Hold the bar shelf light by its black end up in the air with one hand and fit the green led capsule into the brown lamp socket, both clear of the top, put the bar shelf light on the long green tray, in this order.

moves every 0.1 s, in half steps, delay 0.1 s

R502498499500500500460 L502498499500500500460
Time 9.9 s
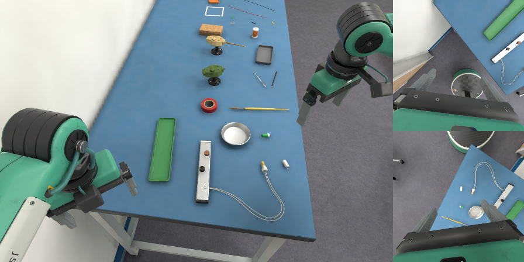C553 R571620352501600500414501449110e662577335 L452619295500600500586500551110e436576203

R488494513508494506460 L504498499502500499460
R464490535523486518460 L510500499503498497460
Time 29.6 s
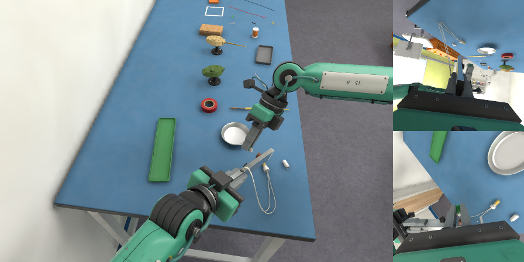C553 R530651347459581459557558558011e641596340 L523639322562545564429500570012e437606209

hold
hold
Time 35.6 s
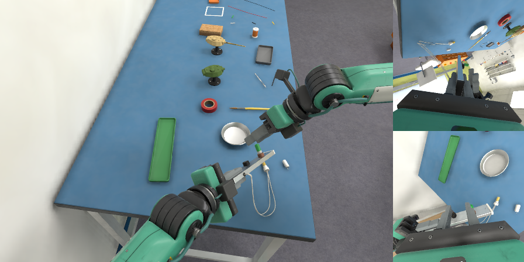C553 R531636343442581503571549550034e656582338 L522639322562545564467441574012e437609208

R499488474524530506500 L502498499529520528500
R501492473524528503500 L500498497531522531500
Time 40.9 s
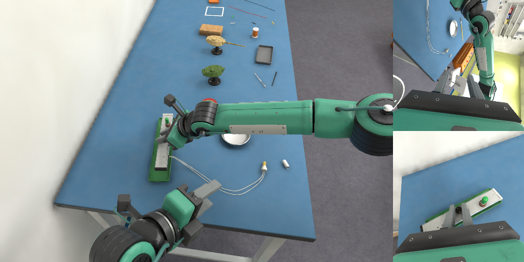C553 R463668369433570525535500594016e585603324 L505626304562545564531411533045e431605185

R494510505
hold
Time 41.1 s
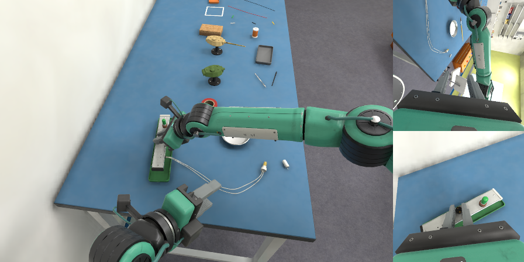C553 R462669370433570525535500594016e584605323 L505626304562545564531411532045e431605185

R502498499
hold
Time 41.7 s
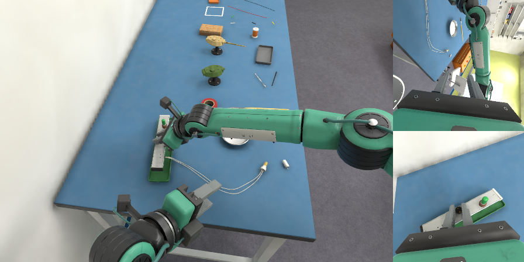C553 R462670370433570525535500594016e583606322 L505626304562545564531411532045e431606184

R505496496
R507496496
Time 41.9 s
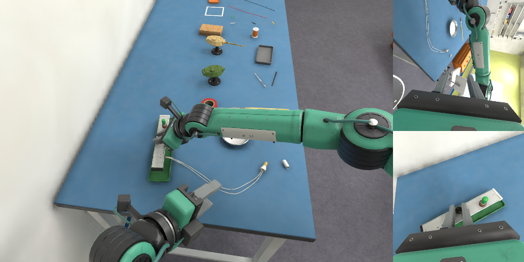C553 R462670370433570525535500594016e583606322 L505626304562545564531411532045e431606184

L504498502
hold
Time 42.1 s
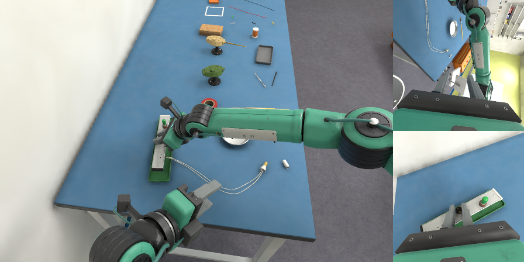C553 R462670370433570525535500594016e583606323 L505626304562545564531411532045e431606185

hold
L503498497
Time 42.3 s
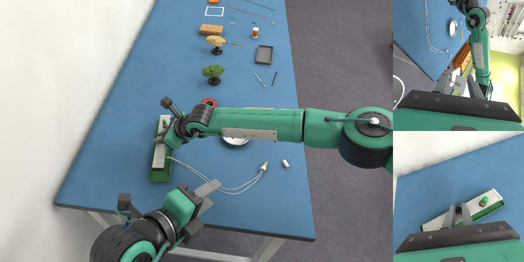C553 R462670370433570525535500594016e583606323 L505626304562545564531411532045e431606185

hold
R505506496
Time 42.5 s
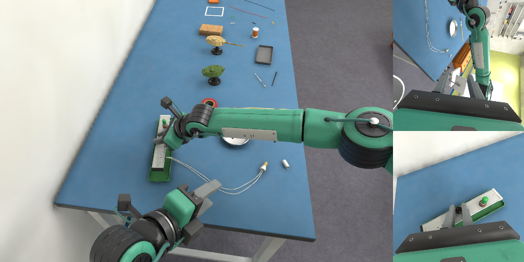C553 R462670370433570525535500594016e583606323 L505626304562545564531411532045e431606185

R506516498
R506522498
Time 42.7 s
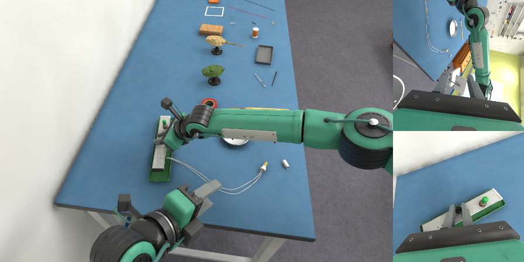C553 R462671370433570525535500594016e583606322 L505626304562545564531411532045e431606185

R505520496
R505518496
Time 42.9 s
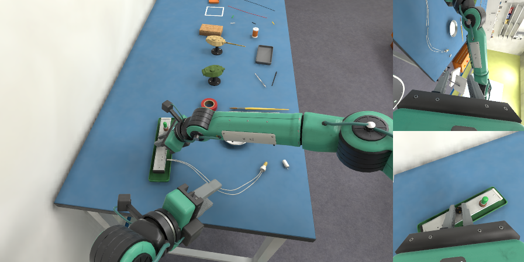C553 R462675370433570525535500594016e583609322 L505626304562545564531411533045e431606185

R506512498
R504508499
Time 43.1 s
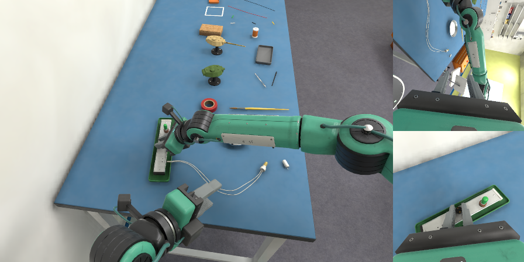C553 R462676370433570525535500594016e583610321 L505626304562545564531411532045e431606185

hold
R505498496
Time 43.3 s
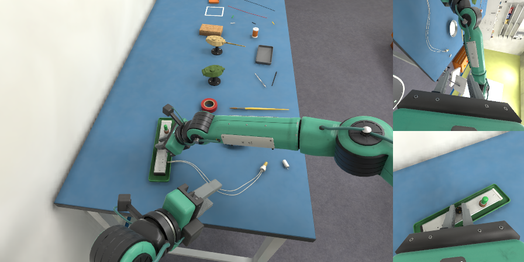C553 R462677370433570525535500594016e582611321 L505626304562545564531411532045e431606185

hold
hold
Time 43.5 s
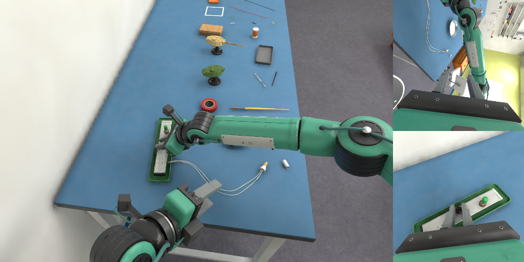C553 R462677370433570525535500594016e582611321 L505626304562545564531411532045e431606185

R503498497502498499510
hold
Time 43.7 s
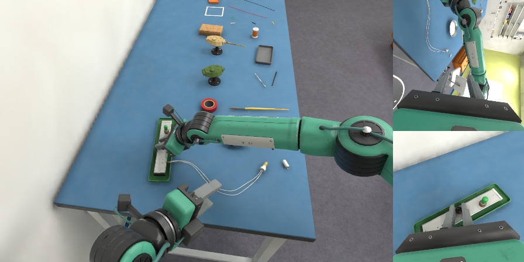C553 R462677370433570525535500594018e582611321 L505626304562545564531411532045e431606185

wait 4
R504494499
R506482498
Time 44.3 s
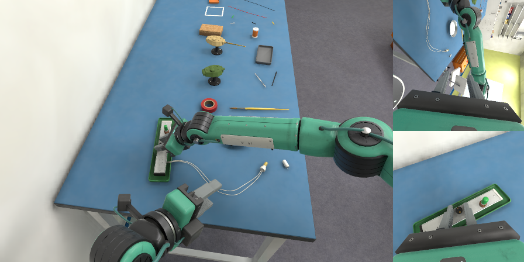C553 R462677370433570525534499594026e582611321 L505626304562545564531411532045e431606185

R507468496
R515450493
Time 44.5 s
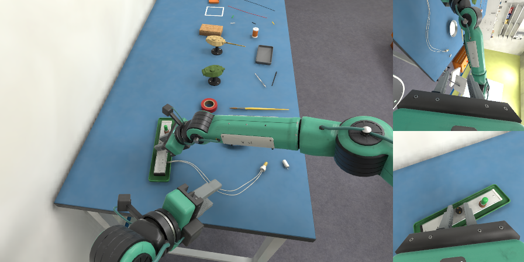C553 R462676370433570525534499594026e583610321 L505626304562545564531411532045e431606185

R522434489
R528422487e535432526
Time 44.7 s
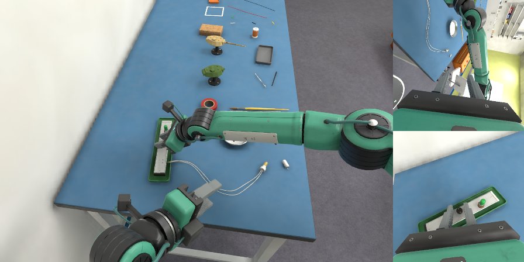C553 R464669369433570525534499594026e587602325 L505626304562545564531411532045e431606185

R532418486e536430524
R532422486e540442519
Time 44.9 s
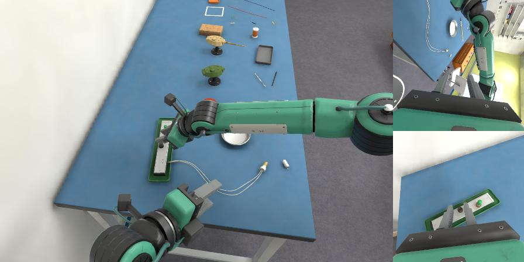C553 R467661368433570525534499594026e592593328 L505626304562545564531411532045e431606185

R531434487
R521454490
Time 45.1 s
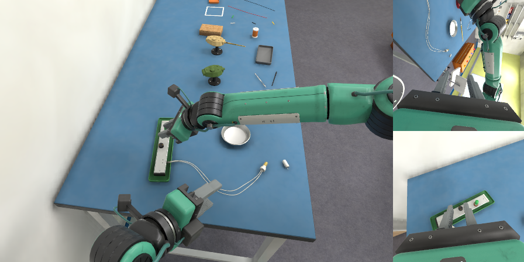C553 R470654367433570525534499594026e594590330 L505626304562545564531411532045e431606185

R513472494
hold
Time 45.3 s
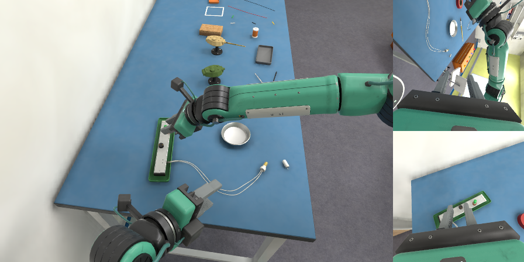C553 R472648366433570525534499594026e598585331 L505626304562545564531411532045e431606185

R503496497
hold
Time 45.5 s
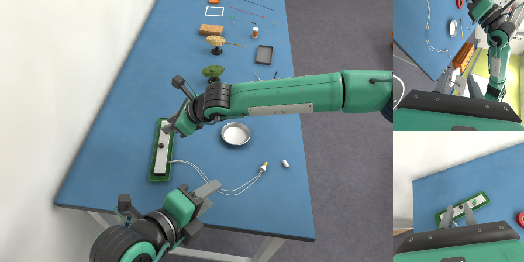C553 R473648366433570525534499594026e598585331 L505626304562545564531411532045e431606185

hold
hold
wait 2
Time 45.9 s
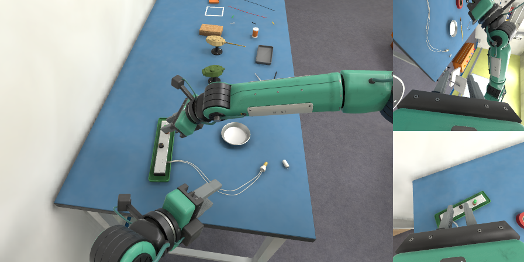C553 R472648366433570525534499594026e598585331 L505626304562545564531411532045e431606185

R503498500
hold
hold
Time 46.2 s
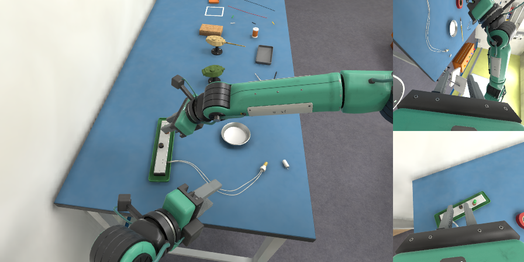C553 R472648366433570525534499594026e598585331 L505626304562545564531411532045e431606185

R503498497
hold
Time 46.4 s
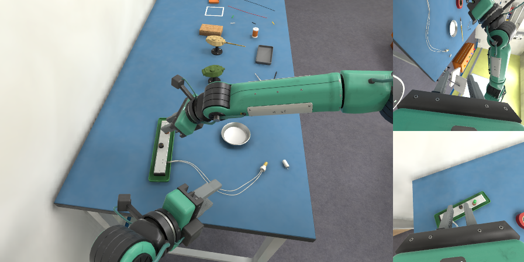C553 R472648366433570525534499594026e598585331 L505626304562545564531411532045e431606185

hold
hold
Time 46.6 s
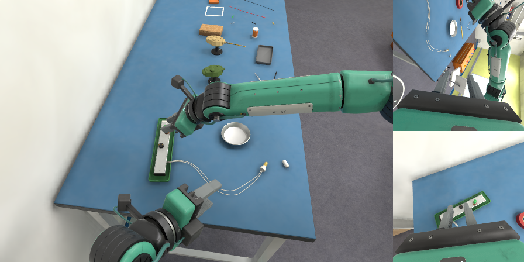C553 R472648366433570525534499594026e598585331 L505626304562545564531411532045e431606185

hold
hold
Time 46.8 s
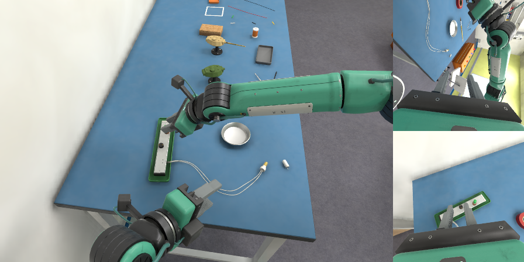C553 R472648366433570525534499594026e598585331 L505626304562545564531411532045e431606185

done
